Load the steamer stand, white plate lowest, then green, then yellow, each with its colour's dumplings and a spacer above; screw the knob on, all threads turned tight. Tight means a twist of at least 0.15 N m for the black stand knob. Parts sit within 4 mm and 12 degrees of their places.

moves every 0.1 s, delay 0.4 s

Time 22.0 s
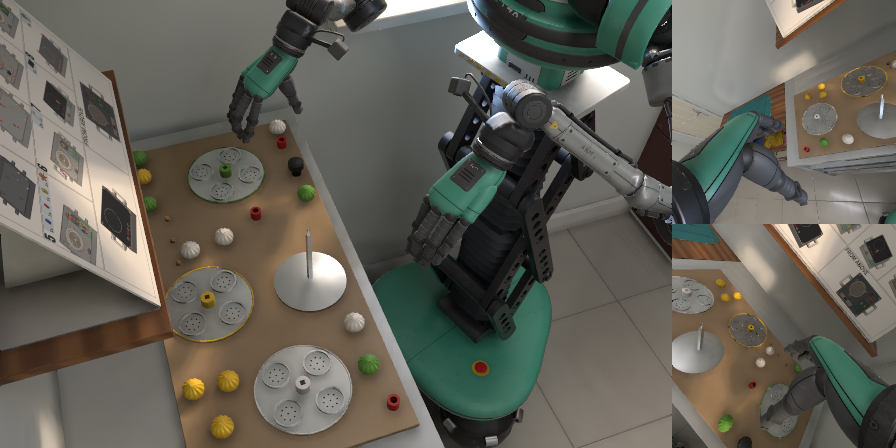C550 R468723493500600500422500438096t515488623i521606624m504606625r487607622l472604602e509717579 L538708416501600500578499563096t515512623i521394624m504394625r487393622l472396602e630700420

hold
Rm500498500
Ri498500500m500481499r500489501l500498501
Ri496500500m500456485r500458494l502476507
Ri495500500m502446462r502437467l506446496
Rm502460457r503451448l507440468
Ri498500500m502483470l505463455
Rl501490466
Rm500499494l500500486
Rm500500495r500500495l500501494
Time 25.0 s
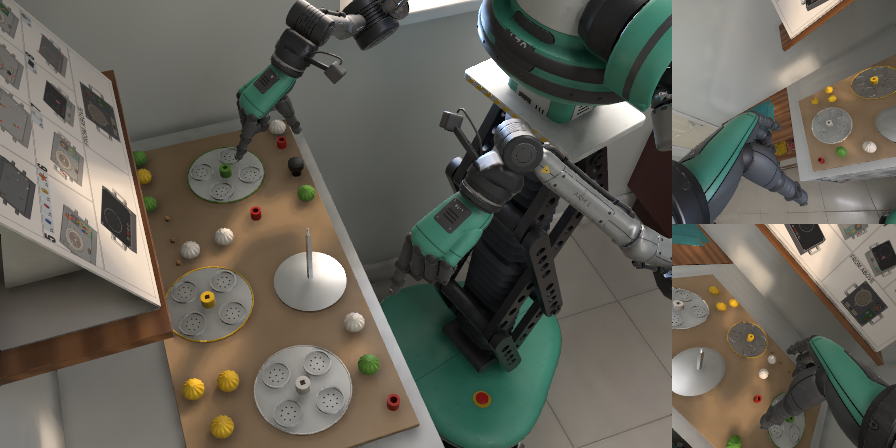C550 R467723474500600500415500447072t515488623i515606624m506543574r490540566l479539560e516717557 L527708389501600500584499554072t515512623i515394624m506456575r490460566l479461560e620700387

B522532481
B515521487
B507510494
hold
hold
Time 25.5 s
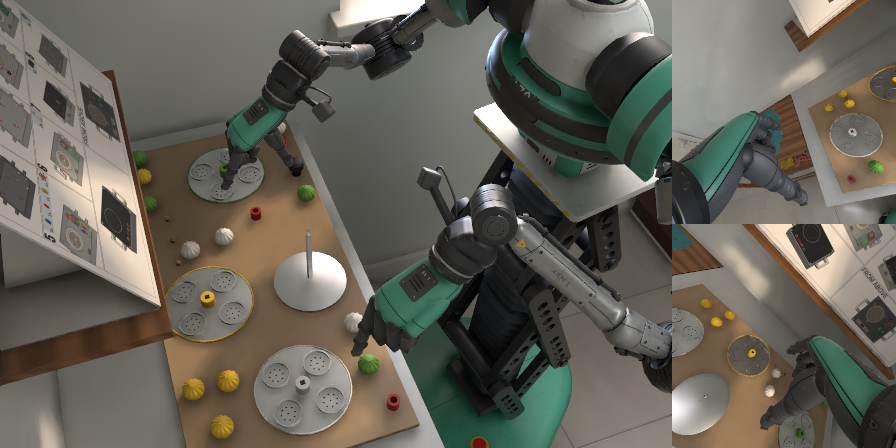C550 R464723459500600501411500454072t515488623i515606624m506543574r490540566l479539560e521717536 L517708369501600501588499547072t515512623i515394624m506456575r490460566l479461560e608700357

hold
hold
hold
hold
hold
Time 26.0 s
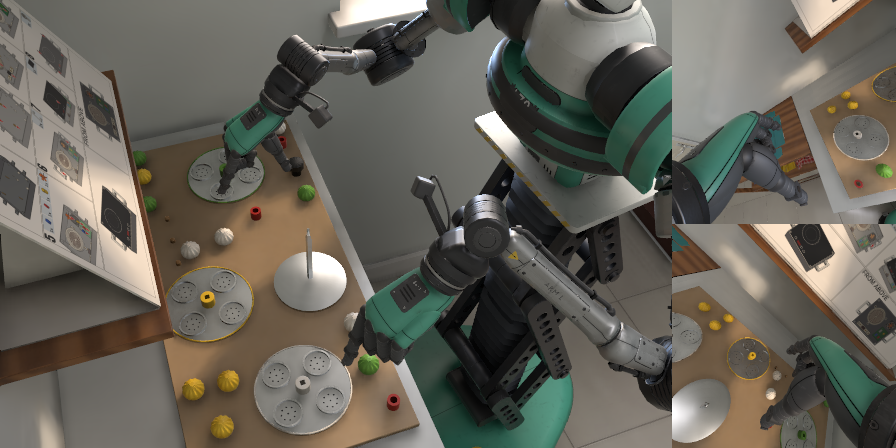C550 R463723460500600500411500455072t515488623i515606624m506543574r490540566l479539560e521717534 L516707370501600500589499546072t515512623i515394624m506456575r490460566l479461560e607700354

hold
hold
hold
R500501499 L500501499
R500507499e501508499 L500507499e499509502
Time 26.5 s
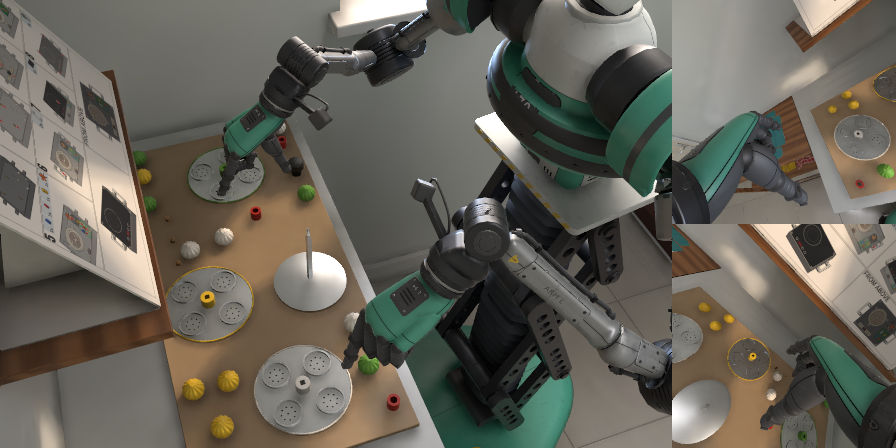C550 R463723458500600500411500455072t515488623i515606624m506543574r490540566l479539560e521717534 L515708368501600500589499546072t515512623i515394624m506456575r490460566l479461560e607700353

R500516500e501518498 L500516499e498520503
R500524501e501526498 L500524501e498528503
R500527501e502527498 L500527501e499529503
R500524500e502525498 L500524500e499527502
R500521500e500524498 L500521499e498525502
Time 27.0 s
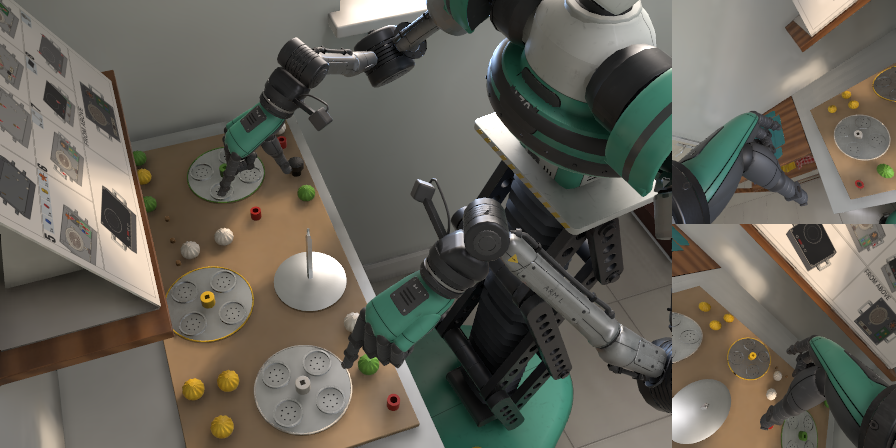C550 R463727458500600500411500455072t515488623i515606624m506543574r490540566l479539560e522720534 L516711368501600500589499546072t515512623i515394624m506456575r490460566l479461560e607704354

R500518500e498523497 L500518500e496524501
R500512500e496521496 L500512500e493522500
Re497512496 Le494513501
L500499501
hold
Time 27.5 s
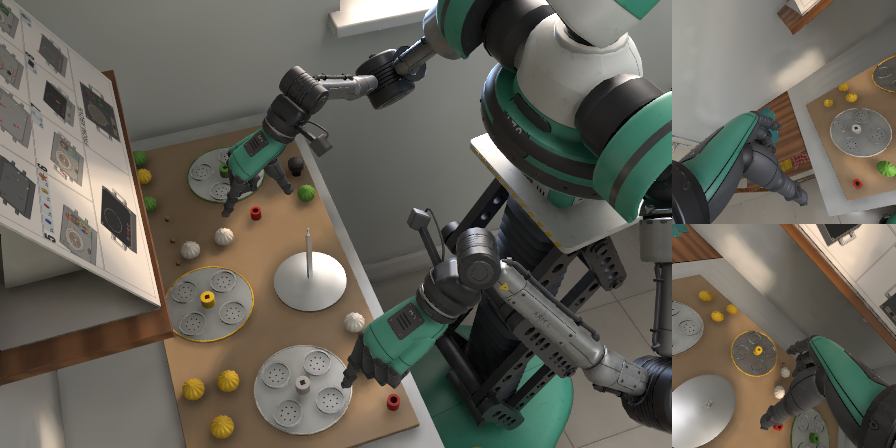C550 R463740459500600500411500455072t515488623i515606624m506543574r490540566l479539560e522734533 L515724368501600500589499546072t515512623i515394624m506456575r490460566l479461560e606719355

hold
R501501500
R497504501500499500500t500504501i500497501 L499504501501501500500t500496501i500503501
R486512505498496499500t500509502i500491502 L493512504503504500500t500491502i500509502
R475522509497493497500t500511501i500489501 L487521509505508501500t500489501i500511501
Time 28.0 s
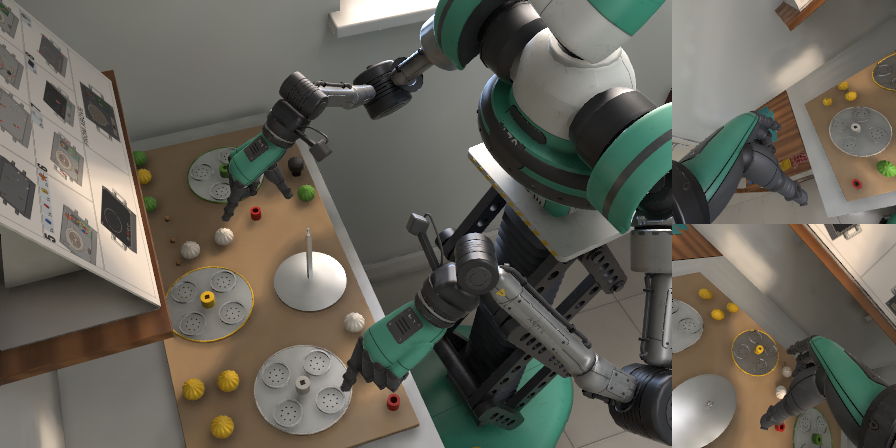C550 R463740459500600500411500455072t515488623i515606624m506543574r490540566l479539560e522737532 L515725369501600500589499546072t515512623i515394624m506456575r490460566l479461560e604722355

R465531513496490496500t500513500i500488500 L482530513508512501500t500487500i500512500
R460535515495488496500t500510500i500489500 L479535515510514502500t500490500i500511500
R458537516494488496500t500511500i500488500 L478538516510514502500t500489500i500512500
R457537515494488496500t500512500i500488500 L478538516510514502500t500487500i500513500
R457537515494487497500t500507500i500495500l500500499 L478537515510515502500t500489500i500512500
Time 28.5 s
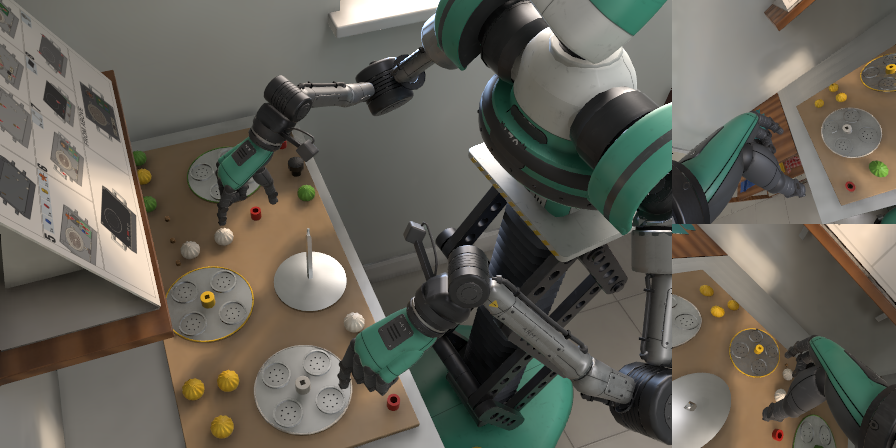C550 R454749462504600497415501447053t515500625i515593625m506543574r490540566l479539560e522736535 L511733372500600507593497536053t515500625i515407625m506456575r490460566l479461560e605725358

R460534514494488497500t500498500 L478537516510515502500t500490500i500505500
R468528511495491498500t500501500i500498500 L477538516510515503500t500493500i500505500
R477520507496493499500t500503500 L477538516510514503500t500498500
R488510503l501500501 L478537515510514502500i500501500
Rt500506499i500493499l501500500 L480534515509513502500t500493499i500507499m500500499r500499499l500500499
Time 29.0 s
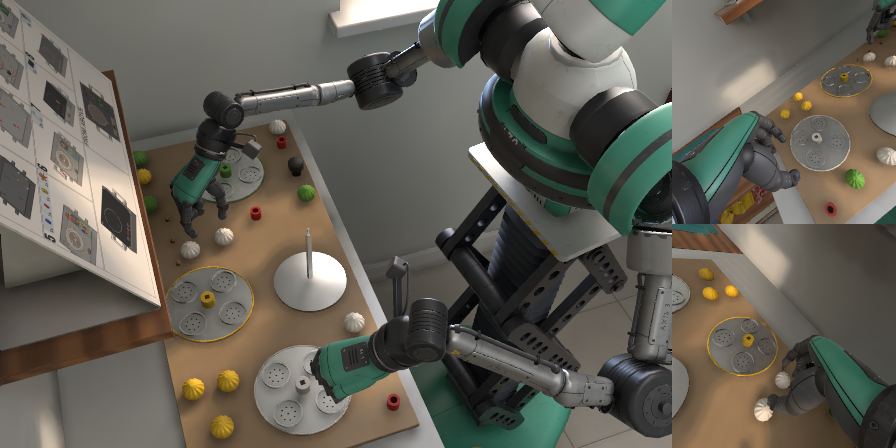C550 R431769470514598488431501428035t515511625i515580625m506543574r490540566l478539559e515732532 L498755382503596527600495506026t515481625i516425625m506456575r490460566l479461560e602731364

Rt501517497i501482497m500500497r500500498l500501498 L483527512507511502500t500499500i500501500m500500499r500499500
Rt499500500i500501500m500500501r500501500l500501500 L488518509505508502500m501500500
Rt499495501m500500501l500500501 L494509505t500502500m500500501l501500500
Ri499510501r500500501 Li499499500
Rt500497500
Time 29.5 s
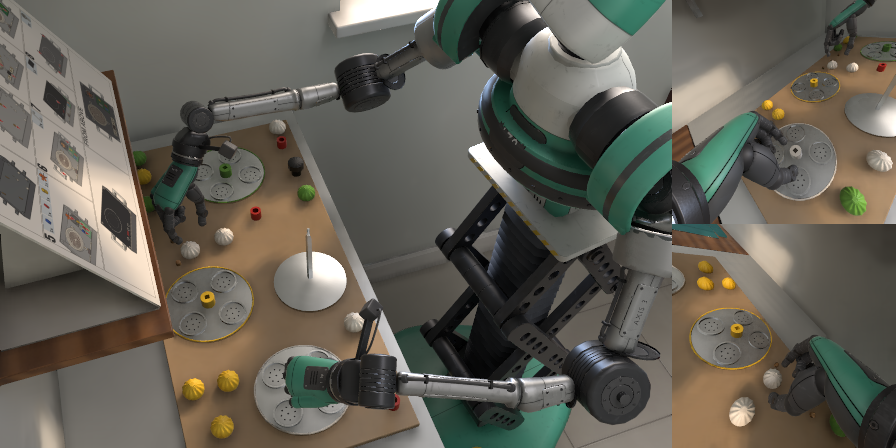C550 R426773472515598486434499425015t516524623i516566624m506543572r490540565l479540558e511730528 L488772390508591541598499483019t515477624i516430625m506457574r490459566l478461559e592734371

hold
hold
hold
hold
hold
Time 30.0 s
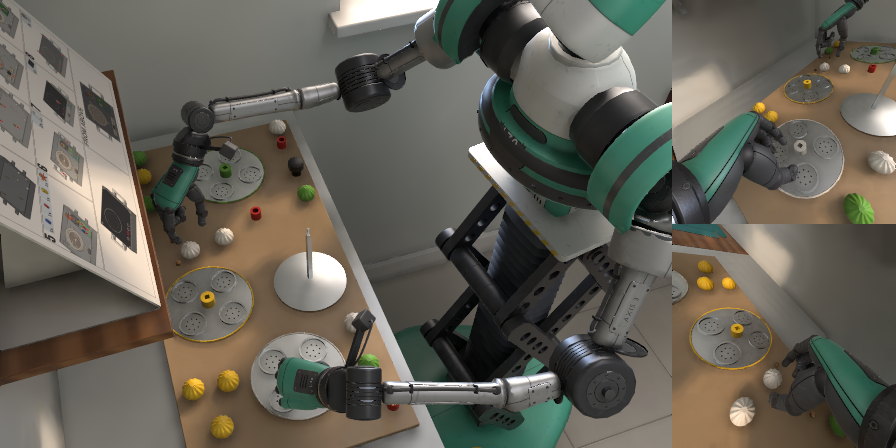C550 R427773472515598486434499425029t515517624i515577625m506543574r490540566l479539560e511730528 L488773391508591542598500481021t515478624i515428625m506457575r490459566l479461559e590735372

hold
R507500514501505500500t500502500i500499500 L497501513t500499500i500501500
R513501528502510500500t500501500 L493502526t500494499i501506499m500500498r500500499l500500499
R519501542503514501500 L492502531500499500500t500499500i500501500m500499500r500501500l500500501
R523500549503516501500 L493501527m500500501l500500501
R525500551503517501500e539505538 L496501516m500500501
R525500550503517501500e540503533 L498499506
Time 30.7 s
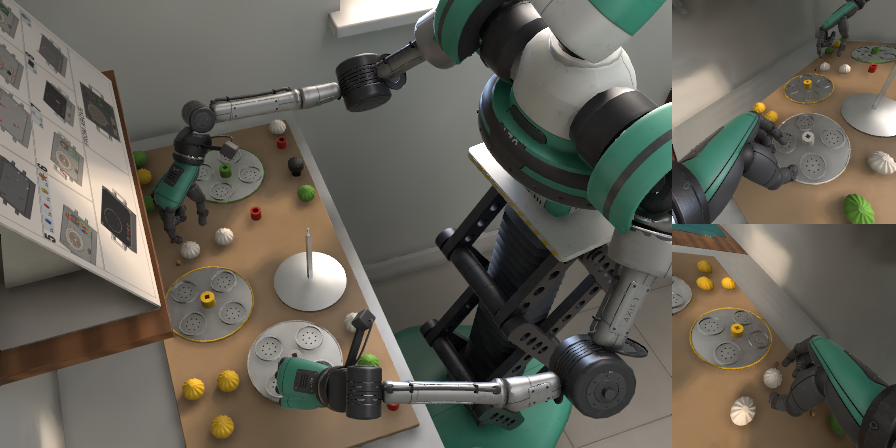C550 R429773477514598486429500430027t515518624i515576625m506543574r490540566l479539560e515732534 L486774396508591542598500481018t515477624i515430625m506457574r490459566l479461559e589736374

R524500550504517501500e540501530
R524500551504518500500e540499526
R524501552504518500500e541499520
R525501552504517500500
R525501551504517500500
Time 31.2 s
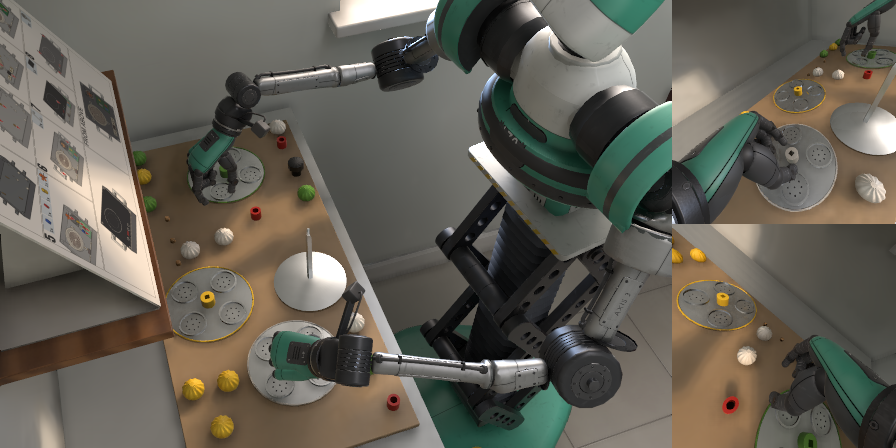C550 R441773503507599489411501454027t515518624i515576625m506543574r490540566l479539560e536734553 L484774403508591542598500482019t515477624i515429625m506457574r490460566l479461560e587737377

R525501551504518500500
R525501551504518501500
R525501551504518501500
R524501550504518500500
R524501549503517500500
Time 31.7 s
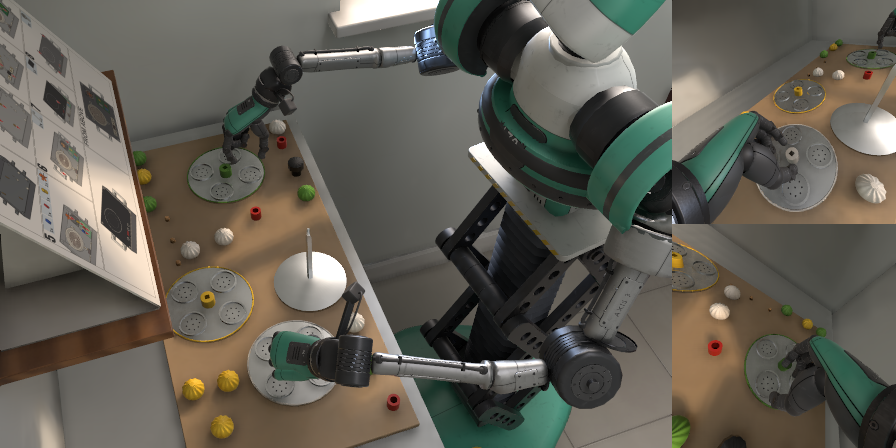C550 R453772527503600493402501481027t515518624i515576625m506543574r490540566l479539560e558733561 L484774403508591542598500482019t515477624i515429625m506457574r490460566l479461560e587737377

R520502541503514500500
R515502530503510500500
R508501516502506500500
hold
hold
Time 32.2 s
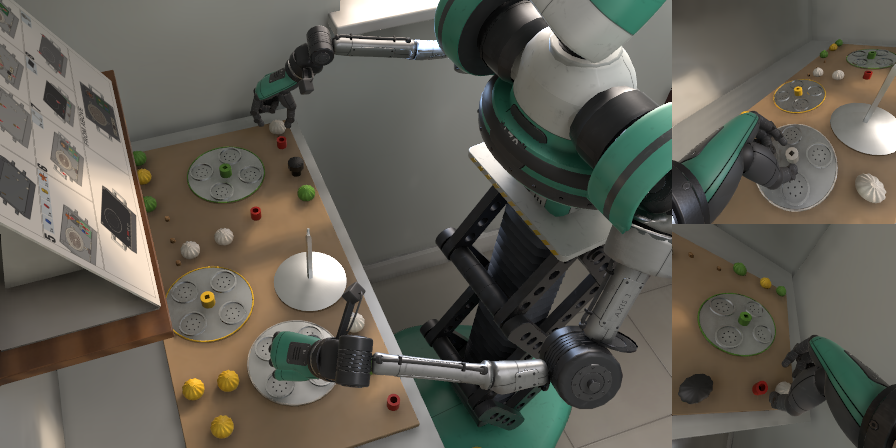C550 R466772553499600498401499513027t515518624i515576625m506543574r490540566l479539560e575732559 L484774403508591542598500482019t515477624i515429625m506457574r490460566l479461560e587737377

hold
hold
hold
hold
hold
